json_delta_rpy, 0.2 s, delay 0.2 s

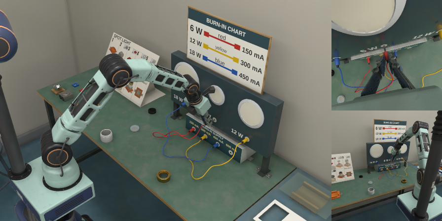R 692 -135 167, 46 0 -89, 0 -100 0, 12. Base. Camera -380 -1050 1229, 54 61 -58, 74 -67 -1

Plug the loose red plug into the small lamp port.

{"arm": {"position": {"x": 10.6, "y": 0.2, "z": -0.1}, "grip": 0.00}}
